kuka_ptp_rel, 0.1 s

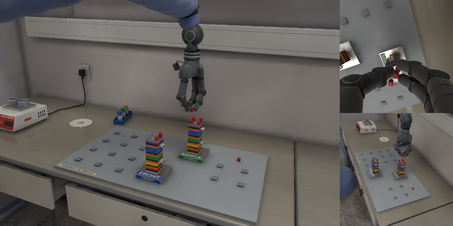R joints 116 52 -125 83 -77 16 117, 836 -548 213, 3 0 -100, 100 3 3, 4, tips 0 -15 176, 15 10 177, -15 14 178. Torso joints 672. Base. Camera 77 -1228 552, 65 68 -34, 73 -68 2

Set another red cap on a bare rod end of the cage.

PTP_REL {A1 1.31, A2 1.49, A3 -0.75, A4 2.71, A5 -0.04, A6 -0.60, A7 -5.36}
GRIP(1.1)
